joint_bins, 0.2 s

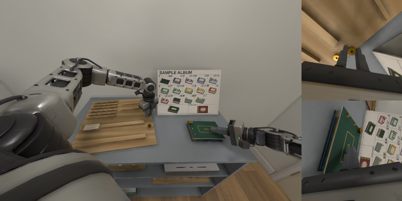R joints 86 15 -135 53 23 44 155, 573 -4 63, 10 86 -50, 6 50 87, 0. L joints 91 59 -113 92 90 -68 -69, 457 340 51, 0 1 -100, 98 -20 0, 20. Torso joints 467. Base. Camera 109 53 504, 63 49 -60, 62 -79 0

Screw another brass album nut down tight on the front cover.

128 128 128 127 128 128 128 0 132 120 134 133 130 118 187 36 128 128 128 128
